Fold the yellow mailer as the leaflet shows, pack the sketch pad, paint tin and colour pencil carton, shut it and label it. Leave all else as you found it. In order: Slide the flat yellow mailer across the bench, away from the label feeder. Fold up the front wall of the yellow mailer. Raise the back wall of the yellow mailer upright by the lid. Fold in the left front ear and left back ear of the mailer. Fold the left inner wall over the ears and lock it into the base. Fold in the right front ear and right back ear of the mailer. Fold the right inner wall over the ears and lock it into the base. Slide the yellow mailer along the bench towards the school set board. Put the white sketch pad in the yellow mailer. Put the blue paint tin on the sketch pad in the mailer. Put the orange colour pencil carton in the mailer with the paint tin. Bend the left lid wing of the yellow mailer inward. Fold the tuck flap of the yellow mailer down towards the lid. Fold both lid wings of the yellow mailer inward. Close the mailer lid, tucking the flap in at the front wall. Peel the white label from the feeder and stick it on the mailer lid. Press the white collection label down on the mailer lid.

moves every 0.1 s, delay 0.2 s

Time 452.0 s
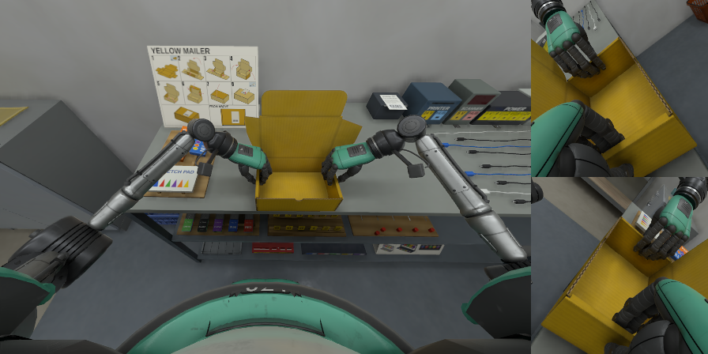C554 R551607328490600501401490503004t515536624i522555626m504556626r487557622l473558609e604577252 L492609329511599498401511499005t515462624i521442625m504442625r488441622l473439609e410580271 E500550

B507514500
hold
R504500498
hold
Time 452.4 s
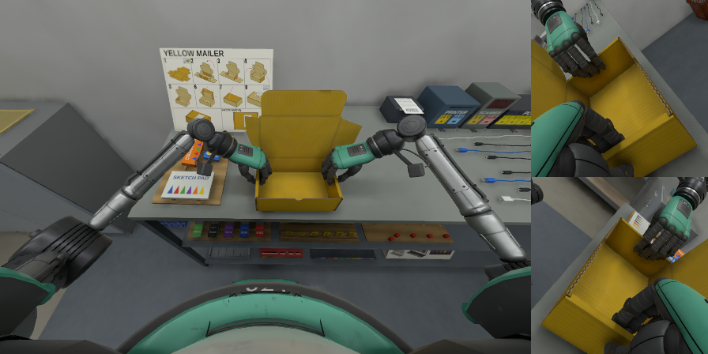C554 R551607328490600500401490502004t515536624i522555626m504556626r487557622l473558609e604577252 L493609329511599498401511499005t515462624i521442625m504442625r488441622l473439609e410580271 E500550

hold
hold
hold
hold
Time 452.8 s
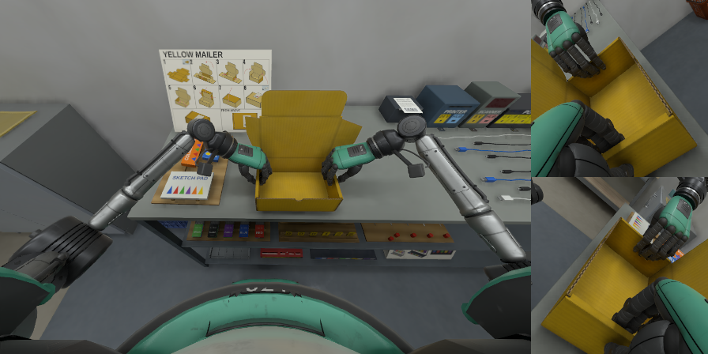C553 R550607328489599501401489502004t515536624i522555626m504556626r487557622l473558609e602577253 L492609329510599498401510499005t515462624i521442625m504442625r488441622l473439609e408580272 E500550

Lm500507497r500503499l500501500
hold
hold
R499503500r501496498l500498499 L499502500501501500500
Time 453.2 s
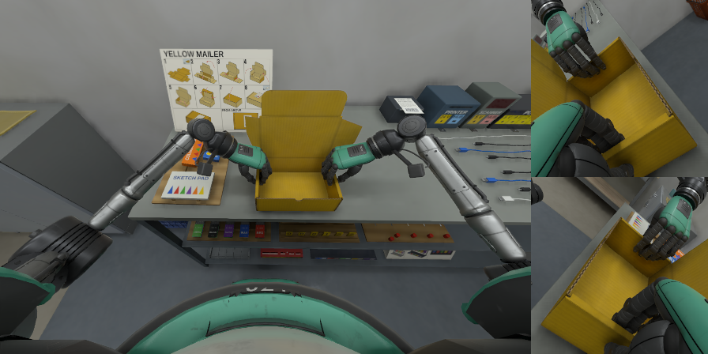C553 R550607328490599500401490502004t515536624i522555626m504556626r487557622l473558609e603577253 L492609329510599498401510499005t515462624i521442625m504442625r488441622l473439609e409580272 E500550

R500506500500501500500 L500505500
R500507500500502500500 L500507499501501500500
R501506500500502500500 L501506499501501500500
R500504500 L500504499501501500500
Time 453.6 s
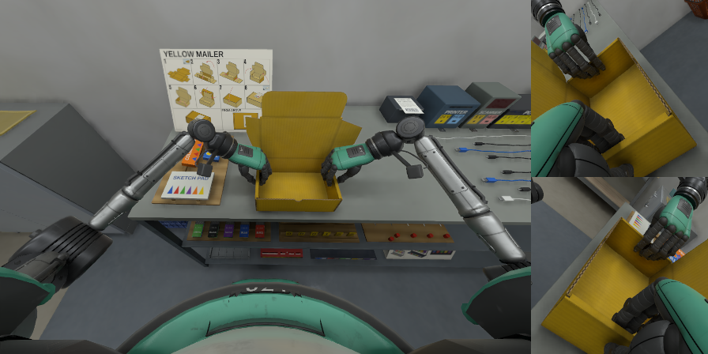C554 R550608328490599500401490503004t515536624i522555626m504556626r488556621l473557609e603577252 L492610329510599499401510500005t515462624i521442625m504442625r488441622l473439609e409580272 E500550

R500501500500501500500
hold
R500500500
L500499500
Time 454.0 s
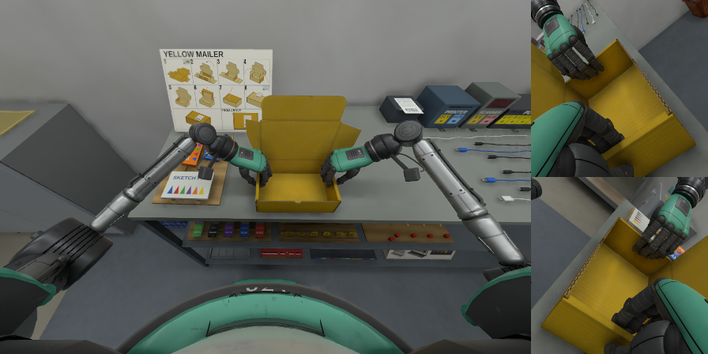C553 R550610328490599501401490504004t515536624i522555626m504556626r488556621l473558609e603578252 L492612329510599500401510502005t515462624i521442625m504442625r488441622l473439609e409581271 E500550

hold
hold
L500499500
hold
hold
L500499500
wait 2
Rt501511497i499495498m500497499r500499499l500499500 Lt500492497i500504498m500504498r500501499
Rt499500500i500499500m500499500r500499500l500501500 Lt500499500i500501500m500501500r500501500
Rt500499500i500501500m500501500r500501500 Lt500501500i500499500m500499500r500499500l500499500
Rt500499500i500502500m500502500r500502500l500502500 Lt500501500i500498500m500498500r500498500l500498500
Rt500499500i500502500m500503500r500503500l500502500 Lt500502500i500498500m500498500r500497500l500497500
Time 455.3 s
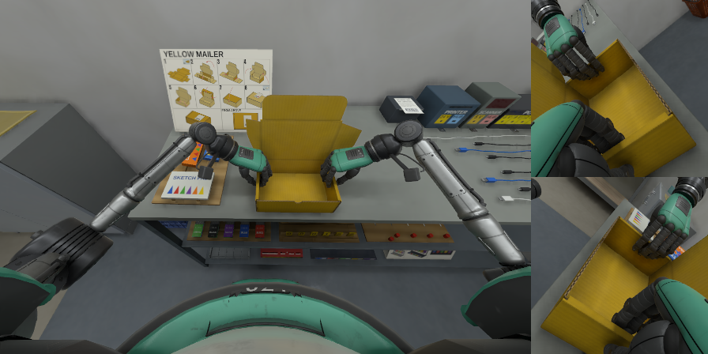C553 R550610328490599501401490504007t515534625i522555626m504556626r488557622l473558609e603578252 L492612329510599500401510502007t515463624i521441625m504441625r487441622l473439609e409581272 E500550

Rt500498500i500503500m500503500r500503500l500503500 Lt500502500i500497500m500497500r500497500l500496500
Rt500492499i500509499m500509499r500508500l500507500 Lt500509500i500492500m500492500r500492500l500492500
Rt500488499i500514499m500511499r500509500l500512500 Lt500514500i500487500m500487500r500491500l500489500
Rt500490500i499513500m500512500r500510500l499512500 Lt500516500i500487500m500487500r500490500l500488500
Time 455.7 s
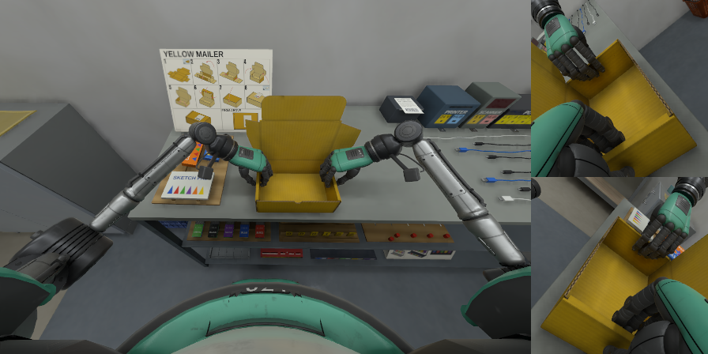C553 R550610328490599501401490505012t515532625i522558626m504560626r488561621l473562609e603578252 L492612329510599500401510501013t515466624i521438625m504438625r487437622l473435609e409581271 E500550

Rm500507500r500508500 Lr500491500l500491500
Li500496500
hold
Rl500501500
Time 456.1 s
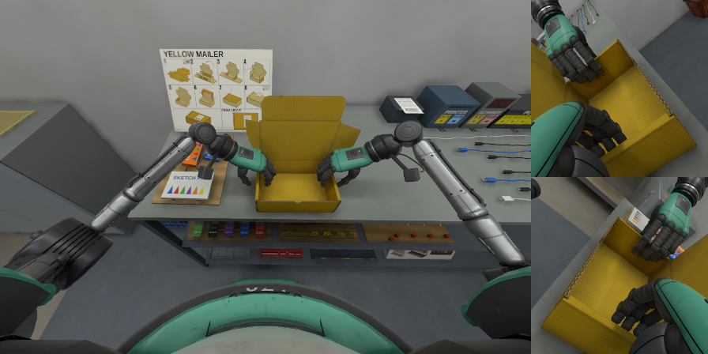C553 R550610328490599501401490505036t515521624i521573625m504572625r488572621l472574609e603578252 L492612329510599500401510501043t515482624i521424625m503424625r487425622l473422609e409581271 E500550

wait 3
R496487500500500501500 L497487500500499499500
R490464500500501502500 L491466500501497498500
R478452500501501504500 L479454501502493497500
R462458499501501507500 L465458502503489495500
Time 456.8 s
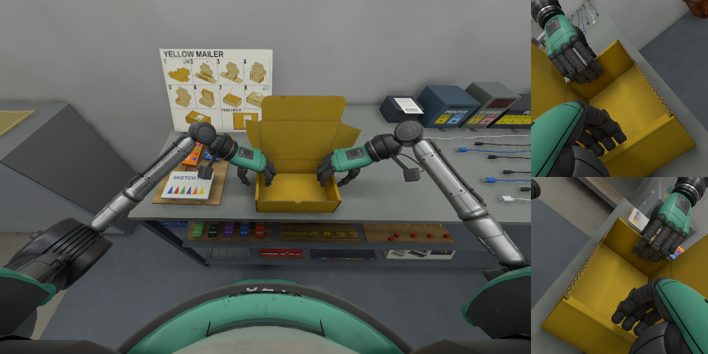C554 R550609328489599500401489505037t515520625i521573626m504573625r488574621l472575609e603578252 L492610329511599500401511501045t515483624i521423625m503423625r487423622l473421609e409581271 E500550

R447473500501502509500 L451472503503484492500
R438485500501503511500 L442485505503481490500
R435494500501503512500 L437494506504479490500
R433498499501503513500 L436499506504479490500
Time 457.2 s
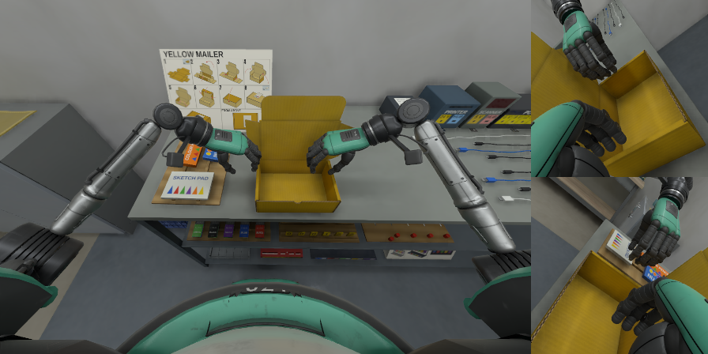C553 R536593328481598502402481507037t515520625i521573626m504573625r488574621l472575609e599578257 L480594331517598506402518487045t515483624i521423625m503423625r487423622l473421609e398576266 E500550

R433500499501503513500 L436500505504478490500e476490445
R433501499502503513500 L436501505504478489500e486495447
R433501500502503512500 L439506506505479490500e497502452
R432501500502503512500 L442514506504480491500
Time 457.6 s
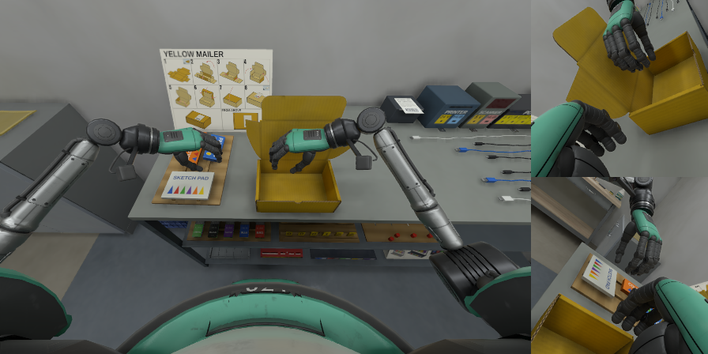C553 R509591328465594504407465510037t515520625i521573626m504573625r488574621l472575609e588586261 L455592334528594518414533461045t515483624i521423625m503423625r487423622l473421609e385572244 E500550

R434504501502503512500 L448526506504482492500
R438512500501503512500 L454540505503484493500
R444525500501503511500e469511494 L467539503502489495500
R450539499502503509500e480506496 L484523501
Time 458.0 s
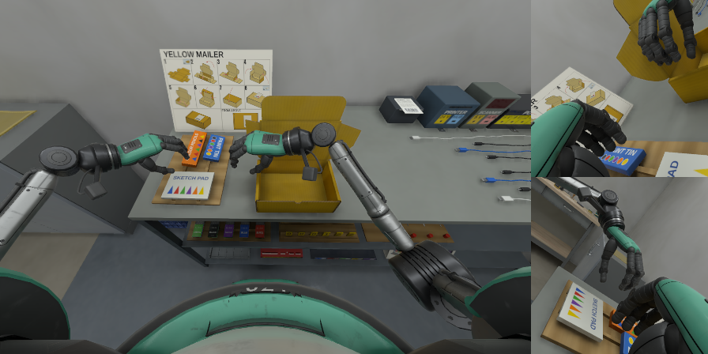C553 R481591329451587508414450512037t515520625i521573626m504573625r488574621l472575609e572592263 L431597336534589532433546442045t515483624i521423625m503423625r487423622l473421609e386575227 E500550

R465538499502502507500e492502500 L496506501500498500500
R483523500e498500501
hold
hold
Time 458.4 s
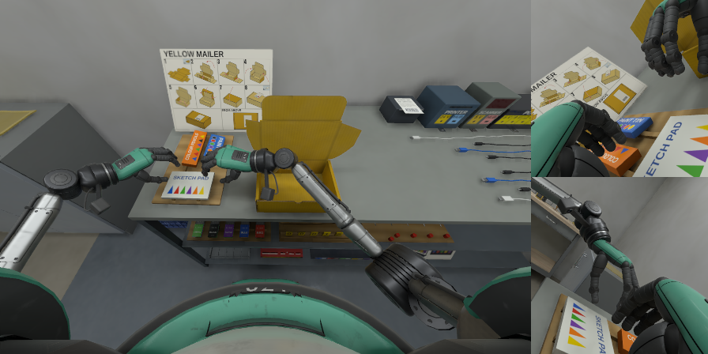C553 R461603329440579510422439514037t515521625i521573626m504573625r488574621l472575609e563594262 L423607337534586537442550436045t515483624i521423625m503423625r487423622l473421609e391580223 E500550

hold
R496503501 L500507500
R492505502e498497506 L499513500
R489507502e498496509 L499514500
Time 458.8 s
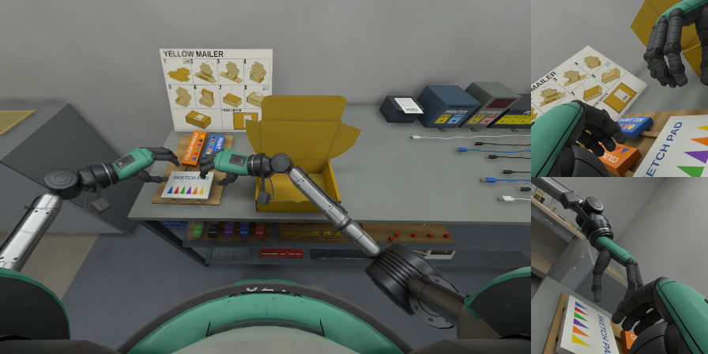C554 R459605329439579511423438514037t515521625i521573626m504573625r488574621l472575609e563594262 L423607337534587537442550436045t515483624i521423625m503423625r487423622l473421609e390580223 E500550

R491506502e499496508 L500511500
R494504501 L501509500
L500508500
L500507500
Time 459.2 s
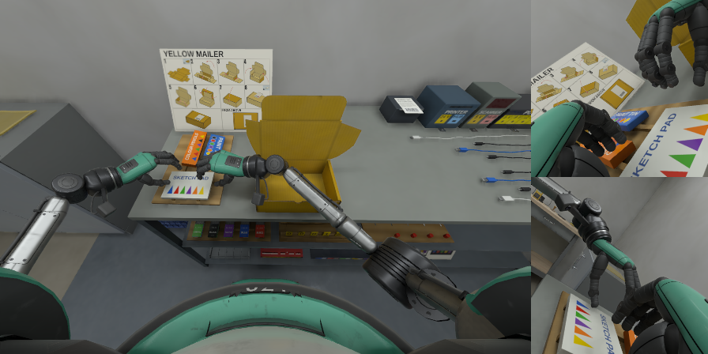C554 R456607330439579511422438514037t515521625i521573626m504573625r488574621l472575609e562593265 L423612337534587537442550436044t515483624i521423625m503423625r487423622l473421609e392581223 E500550

L501504500500500500500
Lt501503501
hold
hold
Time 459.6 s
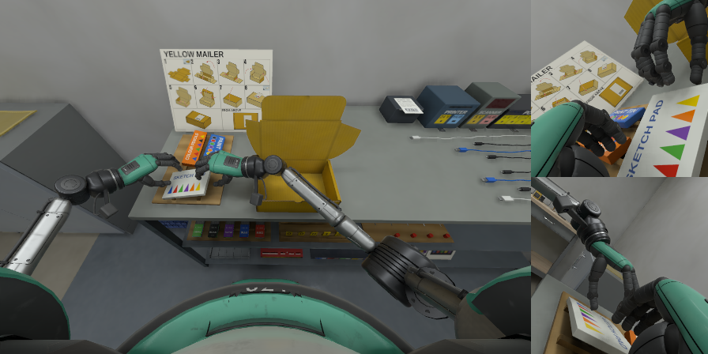C553 R455608330439579511423438514037t515521625i521573626m504573625r488574621l472575609e562593265 L422613337534587537441550436043t514481624i521423625m503423625r487423622l473421609e392582224 E500550

Lt502504501
hold
R500500502
Lt502505501
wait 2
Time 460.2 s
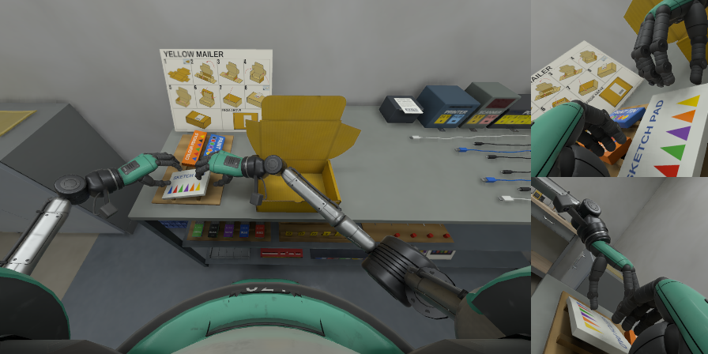C553 R455608330439579511423438514037t515521625i521573626m504573625r488574621l472575609e562593265 L422613337533587537441550436043t514482624i521423625m503423625r487423622l473421609e392581224 E500550

R495506501499501500500 Lt502506500
R489511502
R485513502
R484510503
R482507503 Lt502506501
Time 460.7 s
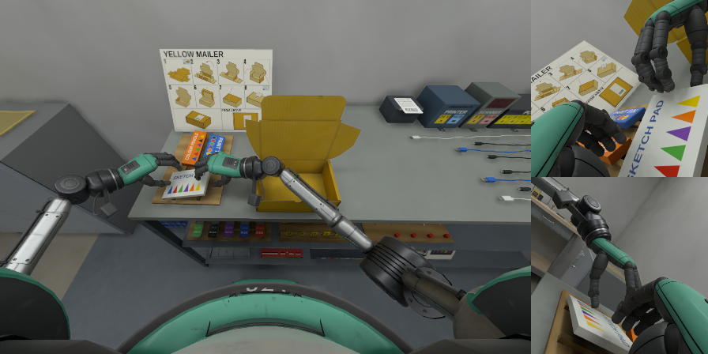C553 R453610331439579511423438515037t515521625i521573626m504573625r488574621l472575609e560593265 L422613338533587537441550436044t515482624i521423625m503423625r487423622l473421609e392581224 E500550

R482505504
R488503503 Lt503507501
hold
hold
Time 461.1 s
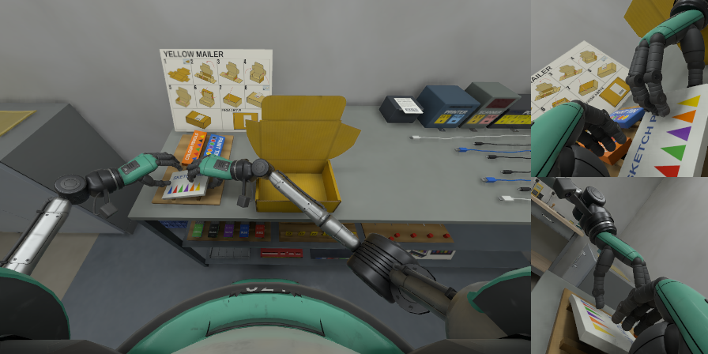C553 R447613332439579511423438515037t515521625i521573626m504573625r488574621l472575609e554592267 L422613338533587537441550436044t515482624i521423625m503423625r487423622l473421609e392581224 E500550

hold
R499496501500500501500t500506500i500495500m500495500r500495500l500495500
R498493501501500502500
R498491501t500501500i500494500m500495500r500495500l500495500 Lt502507501
R498492501500500502500i500494500m500495500r500495500l500495500
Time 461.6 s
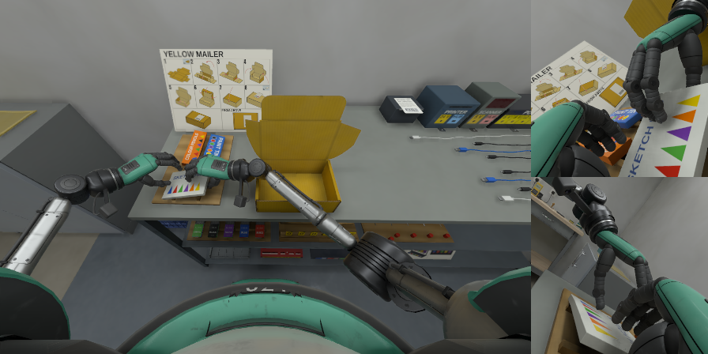C553 R445613332439579511423438515035t515522625i521572626m504572625r488573621l472574609e552592267 L422613338533587537441550436044t515482624i521423625m503423625r487423622l473421609e392581224 E500550

R497492501500499503500i500494500m500495500r500495500l500495500 Lt502508501
R497493501501500504500i500494500m500495500r500495500l500495500 L500504500
R497493501501500504500i500494500m500495500r500495500l500495500 L494497500
R497493501500500504500i500494500m500495500r500495500l500495500 L487488499
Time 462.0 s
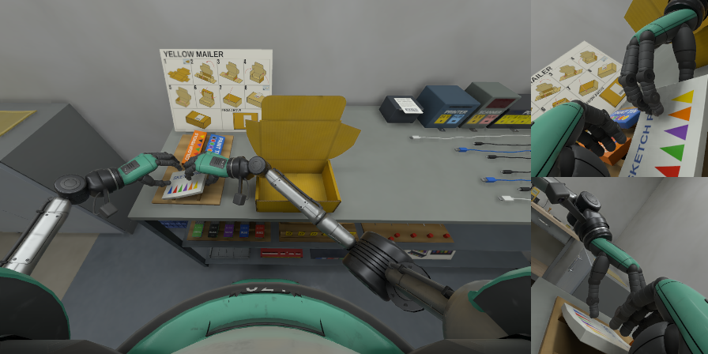C553 R444610333437576512425435514027t515522625i521564626m504564625r488565621l472567609e552592267 L422613338533587537441550436044t515483625i521423625m503423625r487423622l473421609e392581224 E500550

R497493501500500503500i500494500m500495500r500495500l500495500 L483481499
R497493501501500503500i500494500m500495500r500495500l500495500 L482478501t499496499
R496493501501500504500i500494500m500495500r500495500l500495500 L486481507t498494499
R496494501501500504500m500495500r500495500l500495500 L491485514
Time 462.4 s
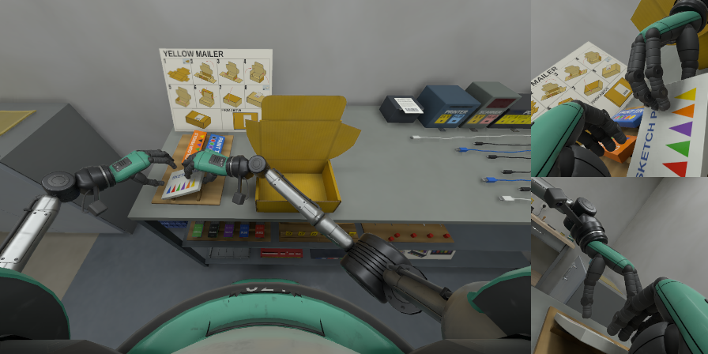C554 R443607333433573512428432514020t515522625i521556626m504558625r488559622l472561609e551593266 L418609337534587537441550436051t517490625i521423625m503423625r487423622l473421609e391580223 E500550

R496494500501500503500t500505500i500497499m500500499r500493500l500493500 L494487518t499497500
R497493500500500502500t501511498i500496498m500500499r500493500l500494500 L495488518
R498495500t501516496i499494497m500499498 L496492511
R499497500500500501500t501518495i499493497m500497499r500497499 L499497504
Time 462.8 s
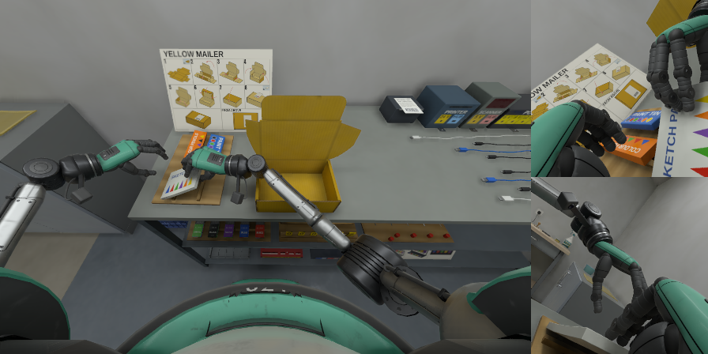C553 R441604333429569513432428513014t515523625i521550626m504553625r488552622l472554609e549593266 L414602342534587537442550436046t515484624i521423625m503423625r487423622l473421609e388578229 E500550

Rt501515496m500497499r500496498
Rt501516496i499490496m500497499l500499500
Ri499488496m500496500r501496498
Rt501516496l500499500
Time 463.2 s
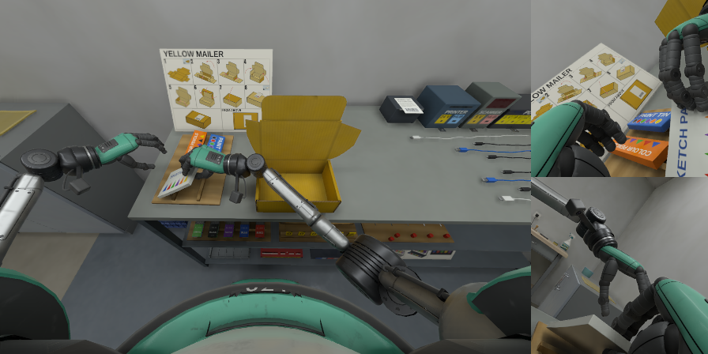C554 R441603333428568513433427513006t516529624i520550625m504551624r487549622l472550609e549593266 L413601345534587537442550436044t515483625i521423625m503423625r487423622l473421609e387577232 E500550

Ri500488495
Rt500517495m500498499 L500500500
L500501500
hold
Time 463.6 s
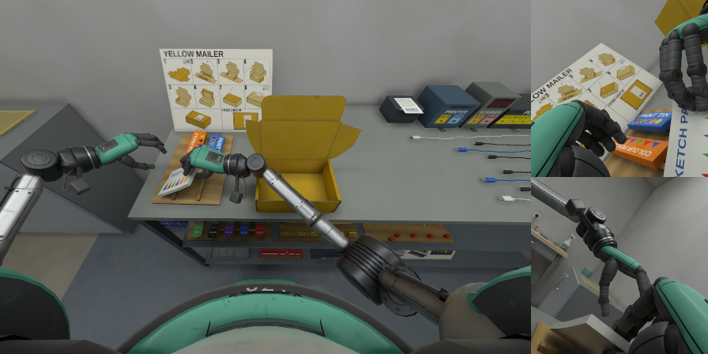C554 R441603333428568513433427513005t515528624i519549625m504549624r487548621l472549609e549593266 L413601345534587537442550436044t515483625i521423625m503423625r487423622l473421609e387577231 E500550

hold
Rr500498499
hold
R502492500500500501500 L509500507499505504500t500505500i500495500m501495500r500495500l500496500
R504478500501500503500e508498504 L523502519496514512500t500511500i500489500m501489500r500489500l500489500
R509464499501500504500e519495510 L533503528493521518500t500515500i500485500m500485500r500485500l500489499
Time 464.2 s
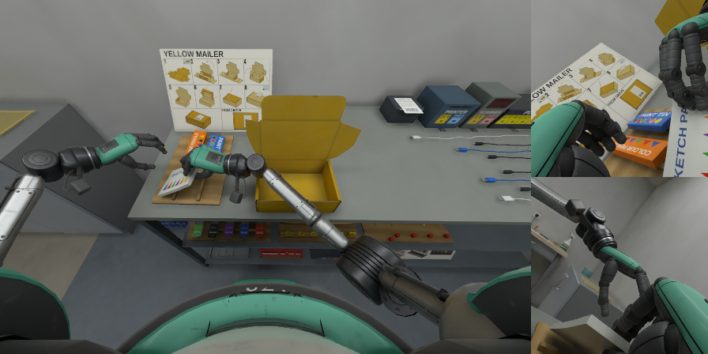C554 R441603333428568513433427513005t515529624i519549625m504549624r487548621l472549609e549593266 L413601345534587537442550436044t515483625i521423625m503423625r487423622l473421609e388577232 E500550

R515457499501500505500e525493512 L536504531492524520500
R524455497501500506500e534491512 L537504532492524520500i500495500l500496498
R533456494501500506500 L538503532492524520500r500499500
R541463492500500504500 L538503531492524520500
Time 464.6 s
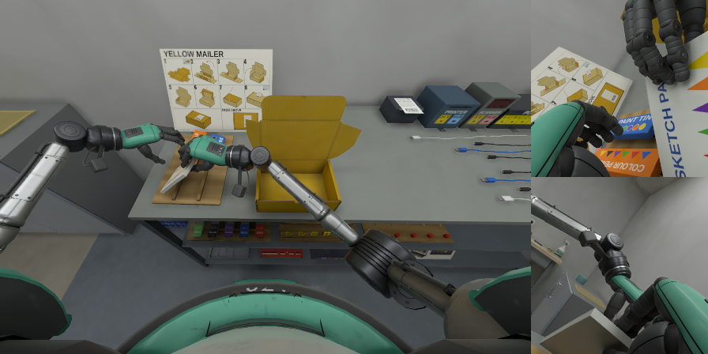C554 R444591333425565514436424512005t515530624i519550625m504550624r487548621l472549609e555591269 L424603354523595522419531451073t515497625i521409625m504409625r487408622l473411609e387572251 E500550

R548472493500499503500e532501487 L539503531493524520500
R552482496500499502500e532501483 L538502531493524519500
R553492497t499516496i500487495m500497498r501498500e531500480 L536502530494522518500
R553497498e531499480 L530501525495519516500
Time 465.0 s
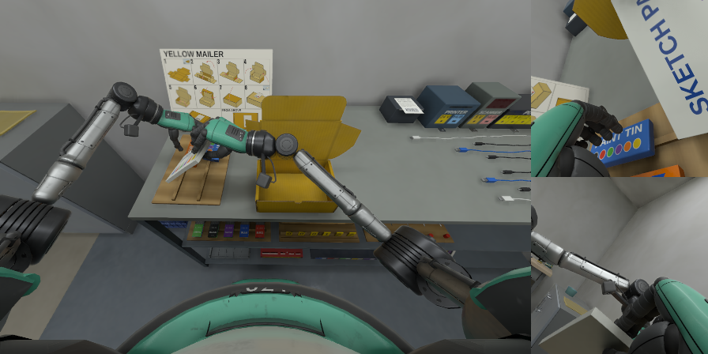C553 R459575330422560515441420511005t515530624i519550625m504550624r487548621l472549609e570589268 L438605366501600507402502480076t515499625i521408625m504407625r487407622l473410609e401566280 E500550

R556501499e531498478 L518501513497511510500
R559502499500499501500e530496477
R560502499 L498500500
R559501499500499500500t500516495i502486494
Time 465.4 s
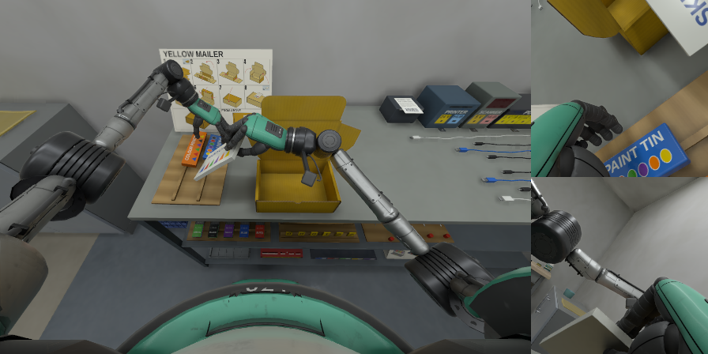C554 R480573329421559515442419511005t514529624i517549625m504549624r488548622l472549609e582589259 L450606374481598501402481507076t515499625i521408625m504407625r487407622l473409609e422554298 E500550

R560502500
R561503500i500489495
R562503500500499500500t500519495i496496498m501498499r500497498l500499500
R554502499e518490486
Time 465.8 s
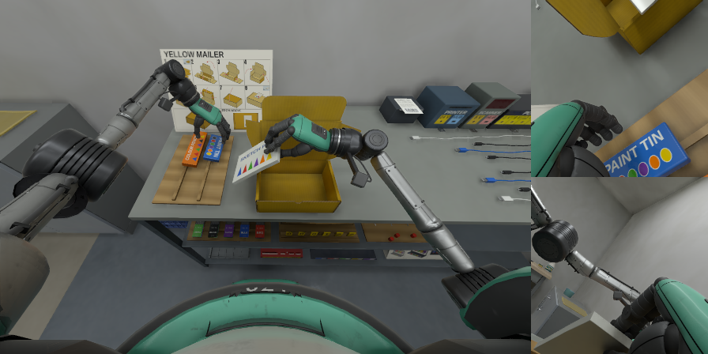C553 R504573328421559514442419510005t514527625i525546624m504549624r487549623l472549609e593587250 L450606375481598501402481507076t515499625i521408625m504407625r487407622l473409609e423553298 E500550

R533501500t501518495i497492497
Rt501516495i498488495r501497499
hold
hold
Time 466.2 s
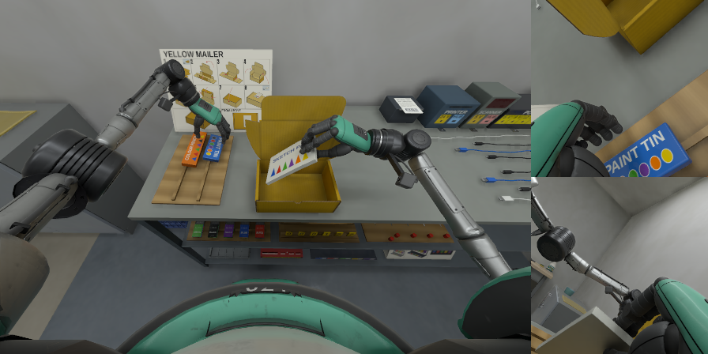C553 R524574328420559514442419510005t515530624i521551626m505550624r487548622l472548609e600583244 L450606375481598502402481507076t515499625i521408625m504407625r487407622l473409609e422554298 E500550

R495518500499500498500 Li500501500m500501500r500501500l499499500
R490536499499500496500 Li500501500r500503500
R486546498499499496500 Lt500495500i500503500m500502500
R487543498499500495500 Lt500499500i500502500m500502500
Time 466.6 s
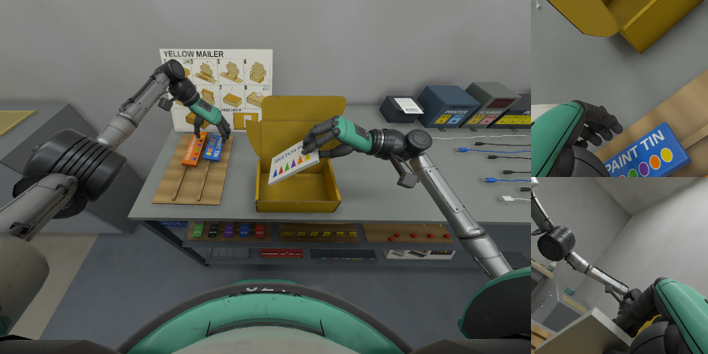C554 R524576328421560513441420510005t515529624i522549625m505550624r487548622l472549609e599583244 L450606375481598502402481507076t515499625i521408625m504408625r487407622l473409609e422554298 E500550

R493536499499500493500 Lt500498500
R501528499499500490500 Lt500492500i500505500m500503500
R508521500498500486500e513489505 Lt500499500i500501500m500501500
R512519500497500483500e518484506 L501501499t500494500i500504500m500503500
